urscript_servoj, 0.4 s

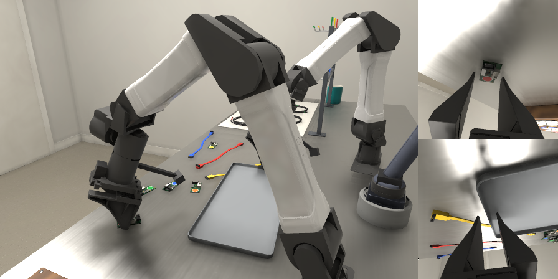R joints 46 5 124 28 103 30, 304 -76 818, 43 11 -90, -23 97 1, 27. L joints 0 24 100 40 109 50, 465 321 814, 26 33 -91, -79 62 0, 42. Camera 18 665 1193, 51 -78 -35, -84 -54 -2
servoj([0.7989, 0.0905, 2.1677, 0.4866, 1.8056, 0.5237]) # right
rq_move(163) # right
servoj([0.0063, 0.4252, 1.7399, 0.7008, 1.9036, 0.8677]) # left
rq_move(112) # left

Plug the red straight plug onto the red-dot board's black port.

servoj([0.7956, 0.0909, 2.1678, 0.4740, 1.7962, 0.5192]) # right
rq_move(255) # right
servoj([0.0047, 0.4253, 1.7393, 0.7046, 1.9057, 0.8676]) # left
rq_move(207) # left
